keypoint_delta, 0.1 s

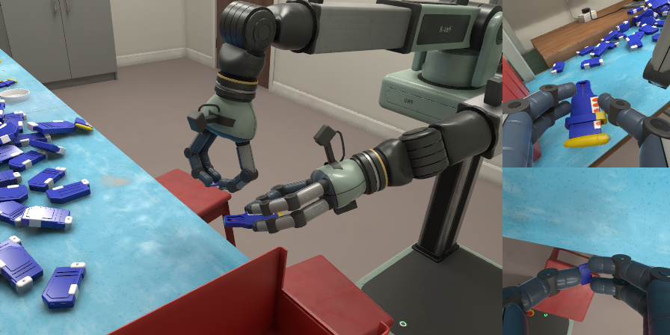R -41 352 585, -17 98 -11, -81 -8 58, 6, tips 0 -13 129, 12 9 131, -12 11 131. L 23 332 490, -93 28 -24, -14 32 94, 24, tips 0 21 145, 12 -18 146, -12 -23 147. Camera 434, 2 48 88, 100 -4 0

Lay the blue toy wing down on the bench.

R493482510494498498512502500t500501499i500497498m500497498 L479505518498489516486497544t500496499i500499500m500507498
